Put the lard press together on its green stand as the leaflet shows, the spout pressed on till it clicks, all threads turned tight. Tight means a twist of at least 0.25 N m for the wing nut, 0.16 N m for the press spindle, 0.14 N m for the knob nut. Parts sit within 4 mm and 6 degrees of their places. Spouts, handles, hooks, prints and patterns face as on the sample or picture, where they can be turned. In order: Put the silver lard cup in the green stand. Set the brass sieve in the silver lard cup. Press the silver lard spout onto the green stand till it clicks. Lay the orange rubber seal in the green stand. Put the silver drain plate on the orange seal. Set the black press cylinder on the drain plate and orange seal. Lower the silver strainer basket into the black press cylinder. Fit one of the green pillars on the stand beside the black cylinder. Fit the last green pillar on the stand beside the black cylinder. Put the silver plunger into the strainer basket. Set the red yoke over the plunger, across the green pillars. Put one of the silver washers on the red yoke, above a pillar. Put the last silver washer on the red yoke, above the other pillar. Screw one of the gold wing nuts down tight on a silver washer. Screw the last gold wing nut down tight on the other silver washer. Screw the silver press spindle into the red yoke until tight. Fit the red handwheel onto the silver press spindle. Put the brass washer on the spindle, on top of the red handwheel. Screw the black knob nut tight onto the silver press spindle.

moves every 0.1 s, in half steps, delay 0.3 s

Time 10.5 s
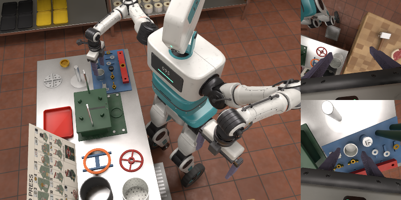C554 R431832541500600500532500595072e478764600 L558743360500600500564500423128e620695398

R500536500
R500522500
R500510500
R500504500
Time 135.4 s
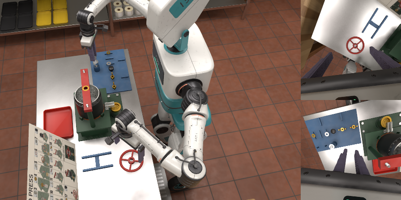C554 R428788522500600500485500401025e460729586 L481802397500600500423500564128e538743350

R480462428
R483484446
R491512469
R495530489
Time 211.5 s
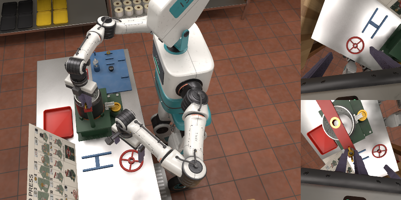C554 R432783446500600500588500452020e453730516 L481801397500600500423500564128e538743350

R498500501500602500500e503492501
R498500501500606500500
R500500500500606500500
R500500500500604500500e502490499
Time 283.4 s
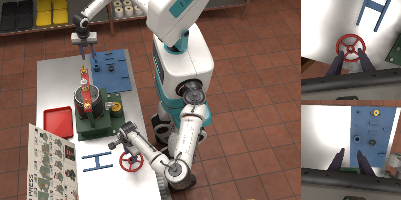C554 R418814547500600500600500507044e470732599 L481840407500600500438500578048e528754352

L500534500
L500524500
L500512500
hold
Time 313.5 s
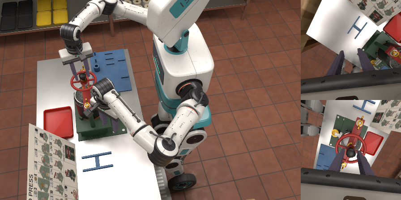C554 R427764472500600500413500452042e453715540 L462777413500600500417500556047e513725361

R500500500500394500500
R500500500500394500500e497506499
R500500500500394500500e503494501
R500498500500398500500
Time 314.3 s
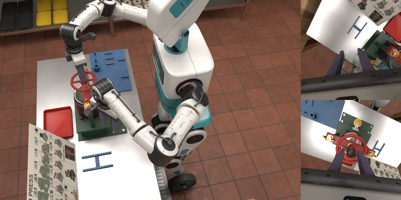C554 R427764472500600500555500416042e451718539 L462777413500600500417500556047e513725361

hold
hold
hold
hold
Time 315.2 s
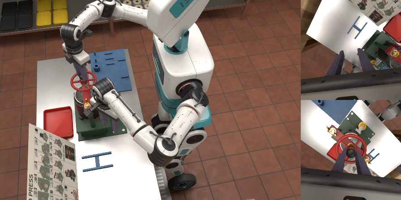C554 R427764472500600500563500423030e451719539 L462777413500600500417500556047e513725361

R498500501500604500500
R498500501500606500500e508484503
R498500501500606500500
R498500501500606500500
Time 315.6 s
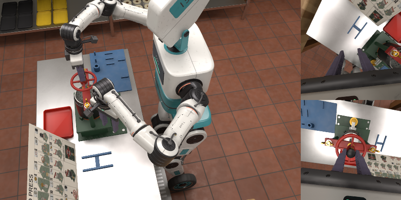C554 R427764472500600500501500400030e452717539 L462777413500600500417500556047e513725361

R498500501500606500500e507484501
R498500501500606500500
R498500501500606500500e509482500
R498500501500606500500
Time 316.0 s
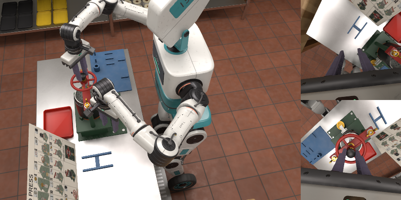C554 R427764472500600500429500430030e454713540 L462776413500600500417500556047e513725361

R498500501500606500500e511482500
R498500501500606500500
R498500501501606502500
R498500501501606502500e512480497
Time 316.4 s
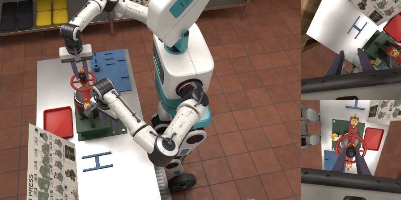C554 R427764472500600500400500502030e456710540 L462777413500600500417500556047e513725361

R498500501500606500500
R498500501500606500500e515478494
R498500501500606500500
R498500501500606500500
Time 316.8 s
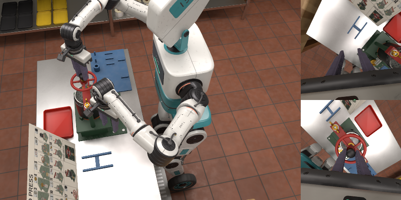C554 R427764472500600500432500573030e458706540 L462776413500600500417500556047e513725361

R498500501500606500500e516478491
R498500501500606500500
R496500502500606500500
R496500502500606500500
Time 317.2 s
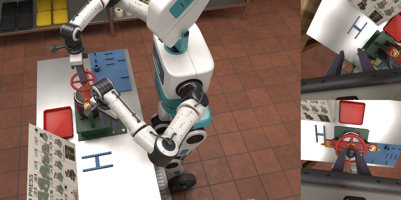C554 R427764472500600500505500600030e461702539 L462777413500600500417500556047e513725361

R496500502500606500500
R496500502500606500500e503496497
R498500501500606500500
R498500501500604500500
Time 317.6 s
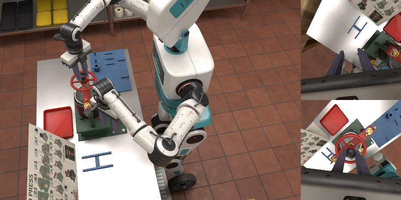C554 R427764472500600500575500566030e464699537 L462777413500600500417500556047e513725361

R498500501500588500500
R499500503500566500512
R499500503500538500500
R499500503500516500500
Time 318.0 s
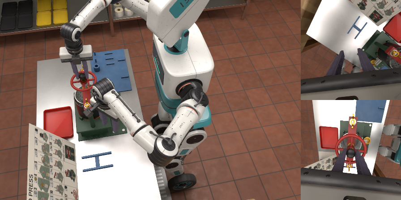C554 R427764472500600500600500498030e465697536 L462777413500600500417500556047e513725362

hold
R500500500
hold
hold
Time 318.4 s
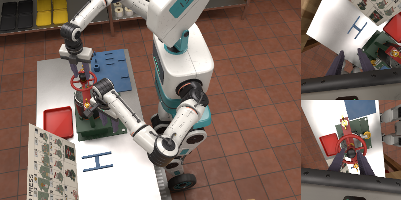C554 R426764472500600500598500479042e466696536 L462777413500600500417500556047e513725362

hold
hold
R500500500500474500500
R500500500500446500500
R498500501500422500500e486514504
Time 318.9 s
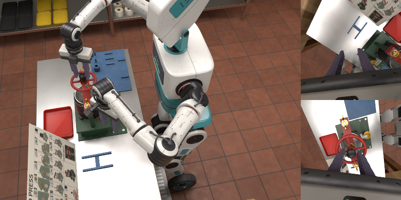C554 R427764472500600500598500480042e466696536 L462777413500600500417500556047e513725361

R500502500502404499500
R502500499500396500500
R500500500500394500500e484518507
R498500501500394500500
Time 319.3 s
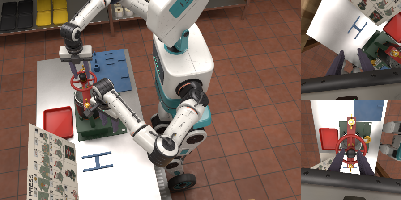C554 R426764472500600500597500525042e463700537 L462777413500600500417500556047e513725361

R500500500500396500500e486516504
R500502500500396500500
R500500500500394500500
R500500500500394500500e489516500
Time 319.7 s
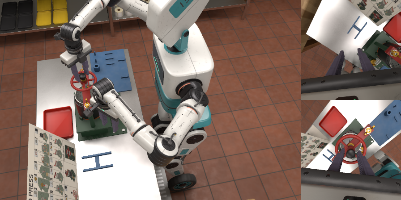C554 R426764472500600500550500587042e459704539 L462777413500600500417500556047e513725361

R500500500500396500500
R502500499500396500500
R500500500500394500500e491514500
R500500500500394500500
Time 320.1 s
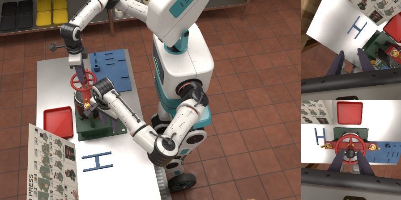C554 R426764472500600500473500596042e457708540 L462777413500600500417500556047e513725361

R500500500501396502500
R500502500501396502500e493512499
R500500500500394500500
R500500500500394500500
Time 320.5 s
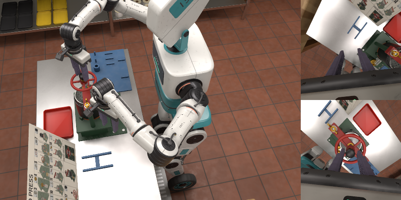C554 R427764472500600500412500548042e454712540 L462777413500600500417500556047e513725361

R500500500500394500500e492514497
R500500500500394500500
R500500500500396500500
R500500500500396500500e495510498
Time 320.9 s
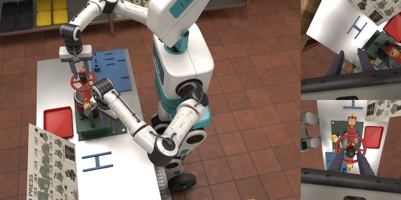C554 R426764472500600500404500471042e453715540 L462777413500600500417500556047e513725361

R500500500501394502500
R500500500501394502500
R500502500500394500500e497508499
R500500500500396500500e504490500
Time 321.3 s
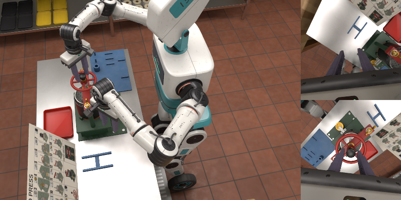C554 R426764472500600500454500411042e452718540 L461777413500600500417500556047e513725361

R500498500500398500500
R500498500500414500500e499502498
R500502500500434500479
R500500500500462500500
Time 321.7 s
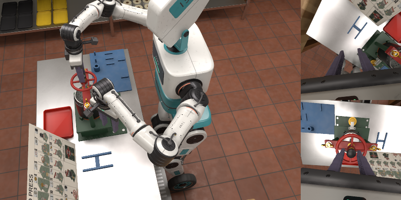C554 R426764472500600500531500405042e451718539 L462777413500600500417500556047e513725361

R500500500500484500500
hold
hold
hold
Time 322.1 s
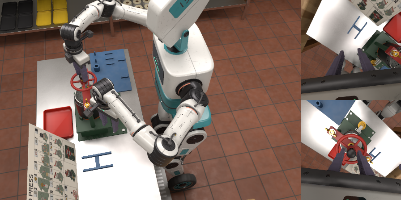C554 R426764472500600500567500426042e451719539 L462777413500600500417500556047e513725362

hold
hold
R498500501500526500500
R498500501500554500500
R498500501500580500500e505486502
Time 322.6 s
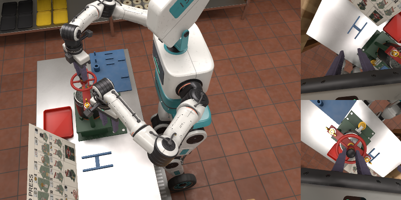C554 R427764472500600500568500426030e451719539 L462777413500600500417500556047e513725361

R498500501500598500500
R498500501500604500500
R498500501500606500500e507486501
R498500501500606500500
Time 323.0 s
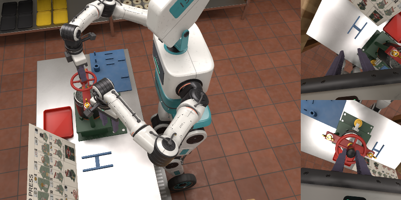C554 R427764472500600500528500404030e452717540 L462776413500600500417500556047e513725361

R498500501500606500500e508484503
R498500501500604500500
R498500501500604500500e509482500
R498500501500606500500
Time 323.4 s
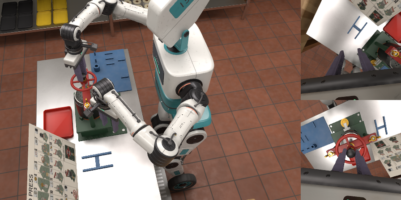C554 R427764472500600500451500413030e453714540 L462777413500600500417500556047e513725361

R498500501500606500500
R498500501500606500500e511482500
R498500501500606500500
R498502501500606500500
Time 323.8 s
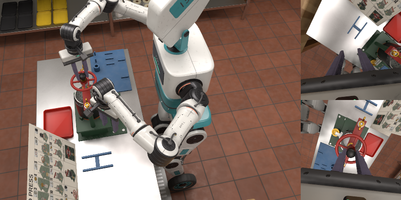C554 R427764472500600500403500474030e455711540 L462777413500600500417500556047e513725361

R498502501500606500500e512480497
R498502501500606500500
R498502501500606500500
R498502501500604500500e513480494
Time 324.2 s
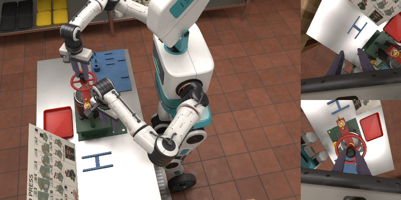C554 R427764472500600500414500551030e457707540 L462777413500600500417500556047e513725361

R498502501500604500500
R498502501500606500500e516478493
R496502502500606500500
R496502502500606500500
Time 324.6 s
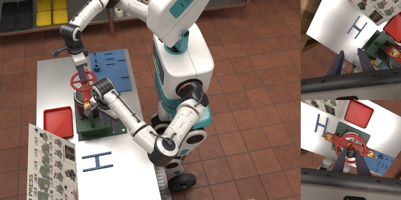C554 R427765472500600500476500597030e460703539 L462777413500600500417500556047e513725362

R496502502500606500500
R496502502500606500500
R496502502500606500500e507492495
R496502502502606499500e499500498
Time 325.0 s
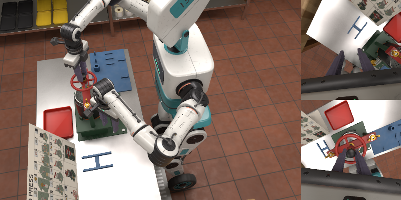C554 R427765472500600500553500585030e463700538 L462777413500600500417500556047e513725361

R498502501500602500500
R499502503500586500500
R499502503502566499512
R499502503502538499500
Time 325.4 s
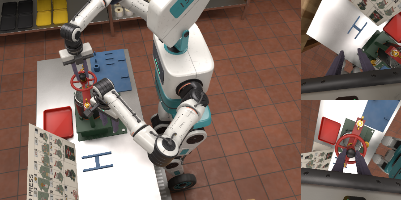C554 R427765471500600500598500522030e464698537 L462776413500600500417500556047e513725361

R499502503500516500500
hold
hold
R499500498
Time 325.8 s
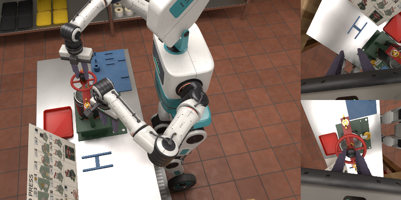C554 R427765472500600500598500481030e465697537 L462777413500600500417500556047e513725361

hold
hold
hold
R500500500500474500500
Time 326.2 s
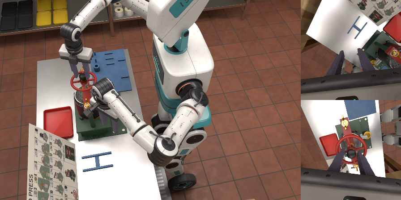C554 R426765472500600500598500480042e465697536 L462777413500600500417500556047e513725361

R500500500500446500500e495506502
R501500502500422500500
R500500500500404500500
R500500500500396500500e484520507
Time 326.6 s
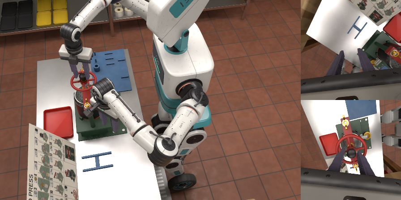C554 R426765472500600500600500493042e464698537 L462777413500600500417500556047e513725361

R500500500500396500500
R500500500500396500500e486516504
R500500500500394500500
R500500500500394500500
